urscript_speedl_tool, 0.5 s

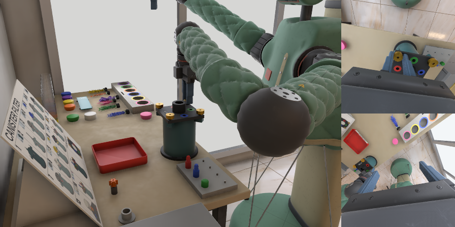R -63 23 1180, 0 100 0, -2 0 100, 110. L 54 315 927, 0 100 0, 33 0 -94, 25. Base. Camera 481, 0 37 93, 100 1 0

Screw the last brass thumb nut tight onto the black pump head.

speedl(in_tool([0.000, 0.000, 0.000, 0.00, 0.00, 0.00]), a=5) # right
rq_move(0) # right
speedl(in_tool([0.000, 0.001, 0.001, -0.01, 0.00, 1.25]), a=5) # left
rq_move(219) # left
set_base([0.000, 0.000, 0.000])
